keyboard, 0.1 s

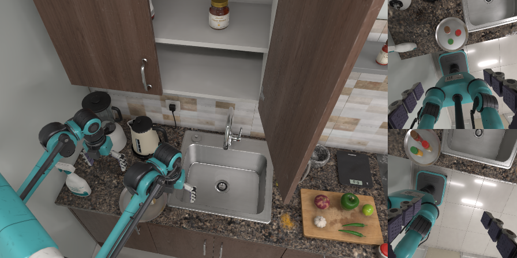R -99 1002 500, 0 100 0, 98 0 -20, 116. L -349 972 614, 0 100 0, 98 0 -20, 116. Camera 1485, -2 78 63, 100 3 0

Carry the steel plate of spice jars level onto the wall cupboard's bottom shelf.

R> f9 L> f9
